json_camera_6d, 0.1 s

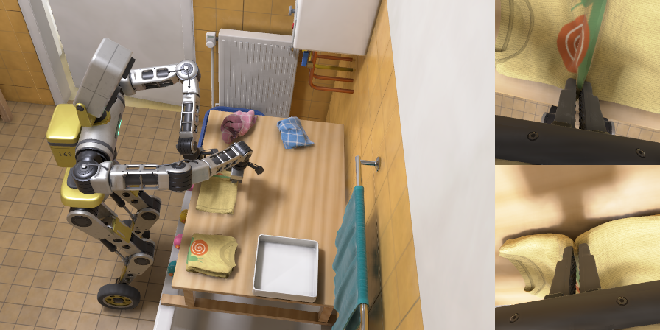R -51 57 2014, -15 51 85, -11 84 -53, 6. L -173 42 2020, 24 54 81, -11 84 -53, 6. Base. Camera 2484, 4 -62 -78
{"right": {"position": [-0.051, 0.057, 2.014], "rotation": [0.982, 0.176, 0.068, -0.114, 0.840, -0.530], "gripper": 0.006}, "left": {"position": [-0.173, 0.042, 2.020], "rotation": [0.963, -0.039, -0.266, -0.111, 0.842, -0.527], "gripper": 0.006}, "base": [0.000, 0.000, 0.000]}

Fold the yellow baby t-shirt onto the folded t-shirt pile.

{"right": {"position": [-0.050, 0.037, 2.004], "rotation": [0.981, 0.176, 0.078, -0.117, 0.866, -0.485], "gripper": 0.004}, "left": {"position": [-0.171, 0.023, 2.008], "rotation": [0.962, -0.026, -0.273, -0.113, 0.869, -0.482], "gripper": 0.004}, "base": [0.000, 0.000, 0.000]}
